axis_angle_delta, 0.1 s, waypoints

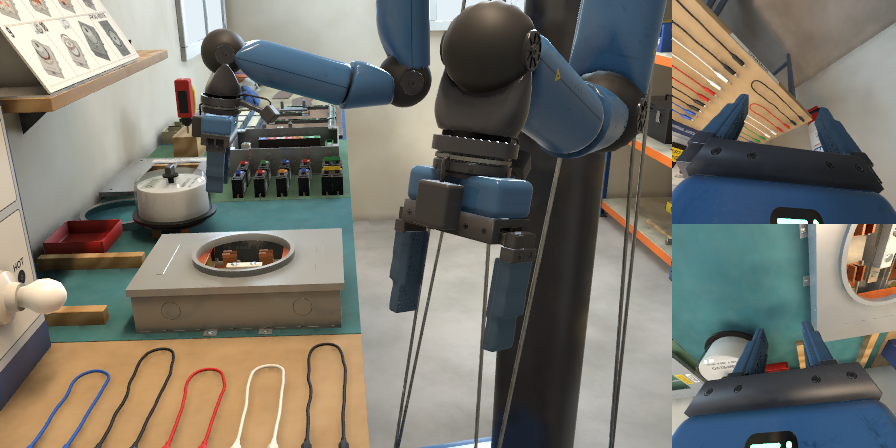R 361 -368 148, 11 -8 -99, 64 76 1, 49. L 525 305 203, 24 5 -97, -1 100 5, 94. Base. Camera 918 635 475, -60 -72 -35, -76 64 -3

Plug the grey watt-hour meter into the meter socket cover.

right position: -0.6 -8.0 1.2; rotation: -0.71 -0.70 0.01 5.4
left position: 0.1 0.1 0.0; rotation: -0.79 0.62 0.02 0.3
base: 0.0 0.0 0.0
